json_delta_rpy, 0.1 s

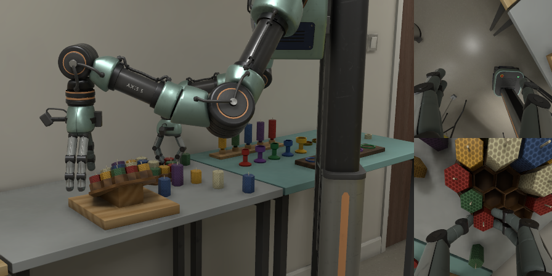R 396 -481 50, 0 0 -100, 98 -21 0, 29, tips 0 -23 145, 12 22 146, -12 23 146. L 497 410 249, 0 0 -100, 0 -100 0, 126, tips 0 75 145, 12 -74 147, -12 -74 147. Base. Camera 206 1664 608, 3 -98 -22, -100 -3 1

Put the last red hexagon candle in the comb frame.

{"right": {"position": {"x": -0.2, "y": -0.1, "z": -0.6}, "grip": 0.11}}
